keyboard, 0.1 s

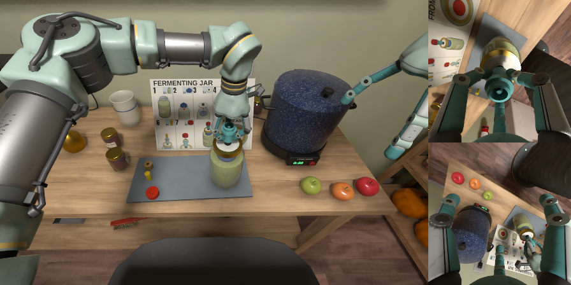R 314 211 251, 0 100 0, -100 0 -1, 142, tips 0 -82 147, 71 41 147, -71 41 147. L 43 373 386, -1 100 1, 87 2 -50, 27, tips 0 21 145, 18 -12 146, -19 -11 146. Base. Camera 618, 0 73 69, 100 0 0

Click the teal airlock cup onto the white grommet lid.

L> z2 thumb 0 2 0 index 1 -1 0 middle -1 -1 0
